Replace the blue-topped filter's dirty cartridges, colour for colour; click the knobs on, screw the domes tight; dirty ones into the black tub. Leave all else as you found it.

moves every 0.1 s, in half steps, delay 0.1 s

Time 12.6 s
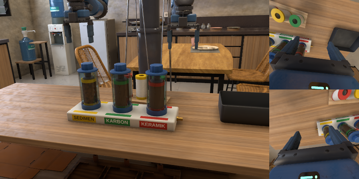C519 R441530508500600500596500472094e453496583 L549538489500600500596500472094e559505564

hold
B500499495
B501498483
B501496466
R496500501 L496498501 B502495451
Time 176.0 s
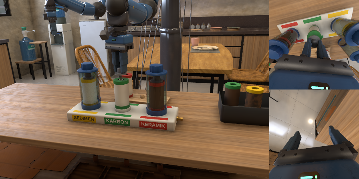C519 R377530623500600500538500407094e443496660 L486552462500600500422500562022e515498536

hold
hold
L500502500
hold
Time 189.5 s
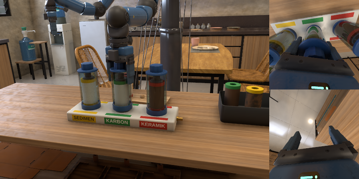C519 R377530623500600500538500407094e443496660 L486563462500600500576500435079e515498536

L500506500502604500500
L500506500502604500500
L500504500502604500500
L500504500500604500500
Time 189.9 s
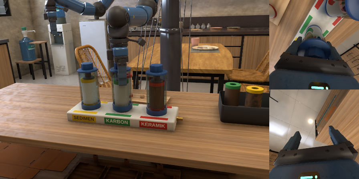C519 R377530623500600500538500407094e443496660 L486563462500600500509500400079e515498536

L500504500500604500500
L500502500500604500500
L500502500500604500500
L500502500500604500500
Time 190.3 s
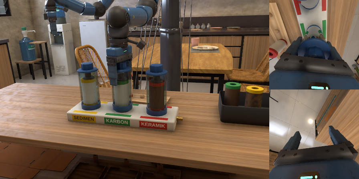C519 R377530623500600500538500407094e443496660 L486563462500600500436500423079e515498536

L500500500500604500500
L500500500500604500500
L500500500500596500500
L500500500500558500500
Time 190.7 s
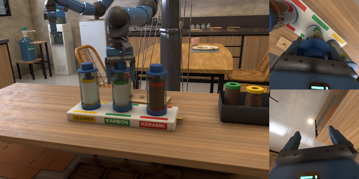C519 R377530623500600500538500407094e443496660 L486563462500600500400500492079e515498536

L500500500500520500500
hold
hold
L500500500500500500511
hold
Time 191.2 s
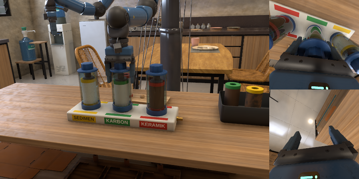C519 R377530623500600500538500407094e443496660 L486563462500600500402500518079e515498536

hold
hold
L500500500500492500500
L500500502500456500500
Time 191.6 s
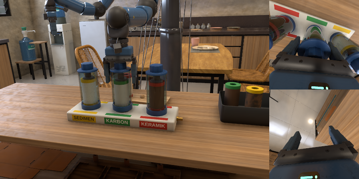C519 R377530623500600500538500407094e443496660 L486563462500600500402500518090e515498536

L500500502500416500500
L500500500500398500500
L500500500500394500500
L502498500500394500500
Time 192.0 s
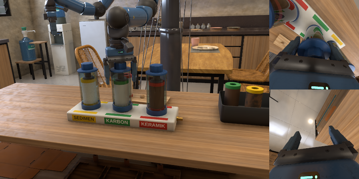C519 R377530623500600500538500407094e443496660 L485563462500600500406500466090e515498536

L502498500500394500500
L500500500500394500500
L500500502500394500500
L500500502502394500500
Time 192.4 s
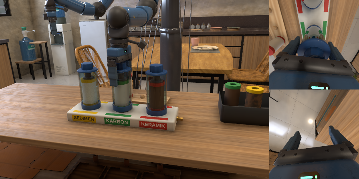C519 R377530623500600500538500407094e443496660 L486563462500600500460500408090e515498536

L500500500502394500500
L500498500500394500500
L500498500500394500500
L500500500500394500500
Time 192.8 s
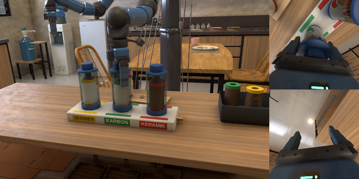C519 R377530623500600500538500407094e443496660 L486563462500600500539500408090e515498536

L500500500500394500500
L500500502500394500500
L500500500500394500500
L500500500500396500500
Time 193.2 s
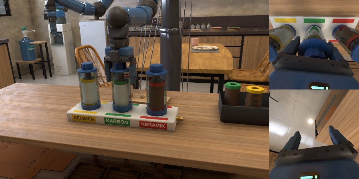C519 R377530623500600500538500407094e443496660 L486563462500600500594500465090e515498536

L500498500500396500500
L502498500500394500500
L502498500500394500500
L500500502500394500500
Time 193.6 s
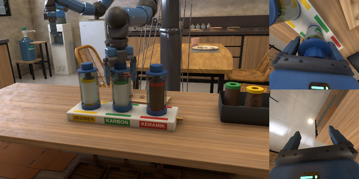C519 R377530623500600500538500407094e443496660 L486563462500600500590500543090e515498536

L500500502500402500500
L500500500500440500500
L500498500500478500500
hold
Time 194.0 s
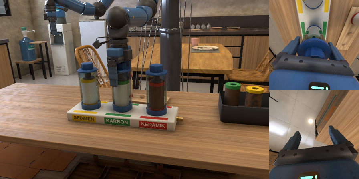C519 R377530623500600500538500407094e443496660 L486563462500600500545500589090e515498536

L500500500
hold
L500500500500500500460
L500498500500500500460
L500498500500502500460
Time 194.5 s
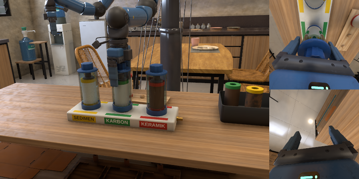C519 R377530623500600500538500407094e443496660 L486563462500600500544500590090e515498536

hold
L500500500500500502460
L500500500500500502490
L500500500500506500490
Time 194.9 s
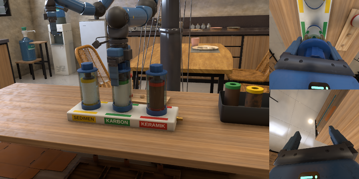C519 R377530623500600500538500407094e443496660 L486563462500600500544500590079e515498536

L500500500500544500490
L500500500500586500500
L500500500500602500500
L500500500500606502500
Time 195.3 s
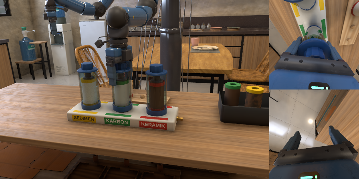C519 R377530623500600500538500407094e443496660 L486563462500600500571500570079e515498536

L500500500500606502500
L500500500500606502500
L500500500500606502500
L500500500500606502500
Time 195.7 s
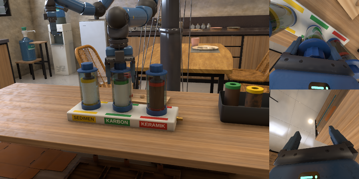C519 R377530623500600500538500407094e443496660 L486563462500600500600500497079e515498536

L500500500500604502500
L500500500500606502500
L500500500500606500500
L500500500500606500500
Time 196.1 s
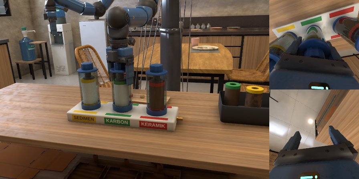C519 R377530623500600500538500407094e443496660 L486563462500600500568500426079e515498536

L498500500502606500500
L498500500502606500500
L500500500502606500500
L500500500502606500500
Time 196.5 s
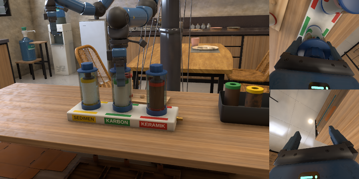C519 R377530623500600500538500407094e443496660 L486563462500600500494500400079e515498536

L500500500502606500500
L498500502500606500500
L498500502500606500500
L500500502500606500500
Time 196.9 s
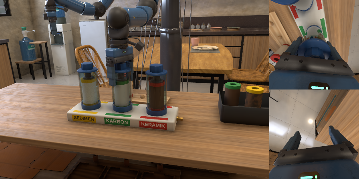C519 R377530623500600500538500407094e443496660 L486564462500600500423500436079e515498536

L500500502500606500500
L500500502500598500500
L500500502500562500500
hold
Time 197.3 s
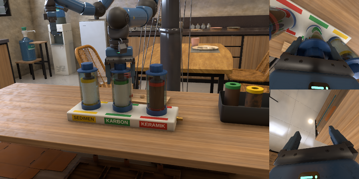C519 R377530623500600500538500407094e443496660 L486564462500600500400500508079e515498536

hold
hold
L500500502500500500511
hold
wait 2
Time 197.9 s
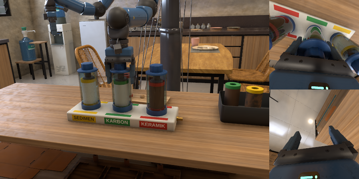C519 R377530623500600500538500407094e443496660 L486564462500600500402500518079e515498536

hold
hold
L500498500500476500500
L500498500500434500500
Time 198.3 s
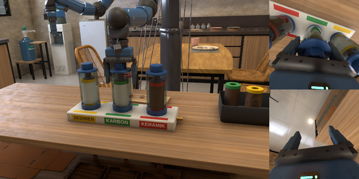C519 R377530623500600500538500407094e443496660 L486564462500600500401500515090e515498536

L500500500500404500500
L500500500500394500500
L500500500500394500500
L500498500500394500500
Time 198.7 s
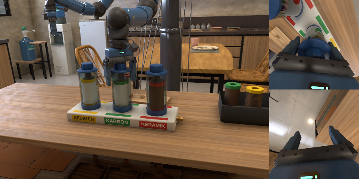C519 R377530623500600500538500407094e443496660 L486564462500600500415500447090e515498536

L500498500502394500500
L500500500502394500500
L502500500500394500500
L502498500500394500500
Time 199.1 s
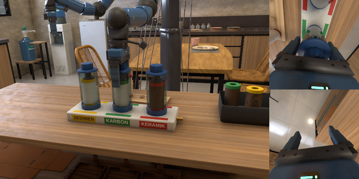C519 R377530623500600500538500407094e443496660 L485564462500600501480500402090e515498536

L500498500500396500500
L500500500500394500500
L500500502500394500500
L500500502500394500500
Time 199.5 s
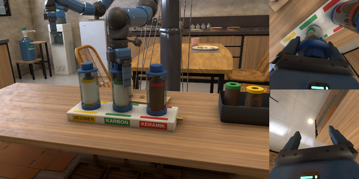C519 R377530623500600500538500407094e443496660 L486564462500600500556500417090e515498536

L500498500502394500500
L500500500502394500500
L500500500500394500500
L500498500500396500500
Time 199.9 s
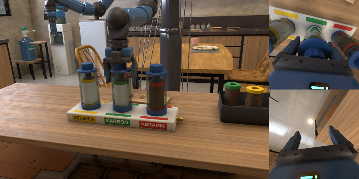C519 R377530623500600500538500407094e443496660 L486564462500600501599500484090e515498536

L500498500500394500500
L502498500500394500500
L500500500500394500500
L500500500500394500500
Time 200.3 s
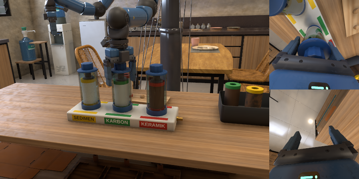C519 R377530623500600500538500407094e443496660 L486564462500600500580500560090e515498536

L500500500500418500500
L500498502500462500500
hold
L500500500500500500500
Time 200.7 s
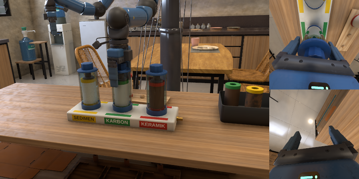C519 R377530623500600500538500407094e443496660 L486564462500600500544500590090e515498536

hold
hold
L500498500500500500460
L500498500500500500460
L500498500500500500460
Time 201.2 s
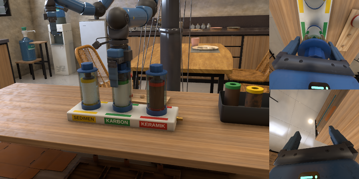C519 R377530623500600500538500407094e443496660 L485564462500600500544500590090e515498536

L502500502500500500460
L500500500500500500490
L500500500500500500490
L500500500500524500490
L500500500500568500500
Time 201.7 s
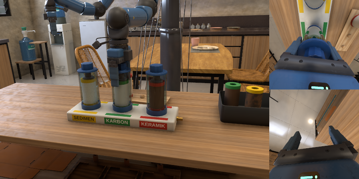C519 R377530623500600500538500407094e443496660 L485564462500600500544500590078e515498536

L500500500500596500500
L500500500500604500500
L500500500500606500500
L500500500500606500500
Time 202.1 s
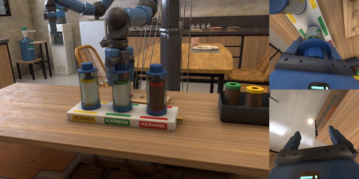C519 R377530623500600500538500407094e443496660 L486564462500600500589500546078e515498536

L500500500500606500500
L500500500500606502500
L500500500500606502500
L500500500500606502500
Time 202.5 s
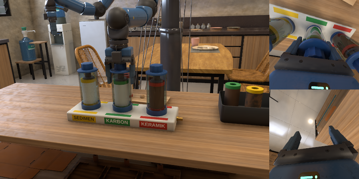C519 R377530623500600500538500407094e443496660 L486564462500600500595500468078e515498536

L500500500500606502500
L500500500500606502500
L498500500500606502500
L498500500500606502500
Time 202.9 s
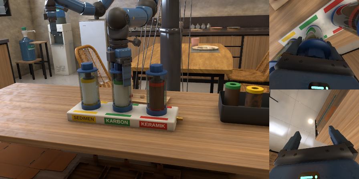C519 R377530623500600500538500407094e443496660 L486564462500600500542500409078e515498536

L498500500500606502500
L498500500500606502500
L498500500502606500500
L500500500502606500500
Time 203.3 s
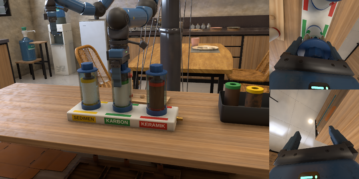C519 R377530623500600500538500407094e443496660 L486564462500600500464500407078e515498536

L500500502502606500500
L500500502502606500500
L500500502502606500500
L500500502502606500500
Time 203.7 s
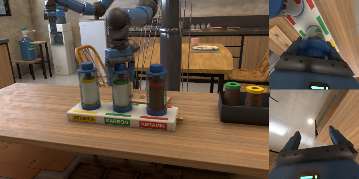C519 R377530623500600500538500407094e443496660 L486564462500600500408500461078e515498536

L500500502502582500500
L500500502502538500500
hold
hold
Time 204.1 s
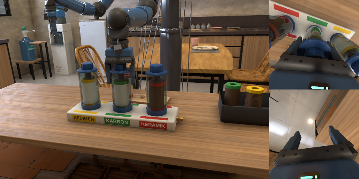C519 R377530623500600500538500407094e443496660 L486564462500600500402500517078e515498536

hold
hold
hold
L501498504
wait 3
L501498504500500500512
hold
hold
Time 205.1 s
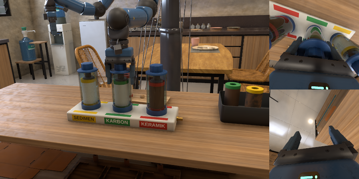C519 R377530623500600500538500407094e443496660 L486564462500600500402500517078e515498537

hold
hold
hold
L500500500500494500500
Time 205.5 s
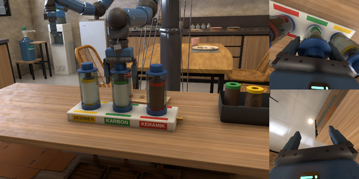C519 R377530623500600500538500407094e443496660 L486564463500600500402500518090e515498537

L500500498502456500500
L500500498502416500500
L502500500500398500500
L502498500500394500500
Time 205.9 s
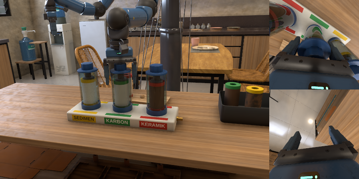C519 R377530623500600500538500407094e443496660 L486564462500600501401500485090e515498536

L500498500500394500500
L500498500500394498500
L500500502500394498500
L500500500500394500500
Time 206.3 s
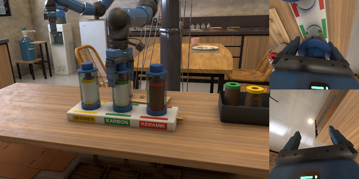C519 R377530623500600500538500407094e443496660 L486564462500600500442500418090e515498536

L500500500500394500500
L500498500500394500500
L500498500500394500500
L500500502500394500500
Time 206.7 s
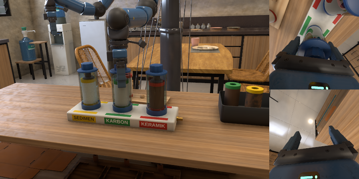C519 R377530623500600500538500407094e443496660 L486564462500600500519500402090e515498536

L500500500500394500500
L500500500500396500500
L500498500500396500500
L502498502500394500500
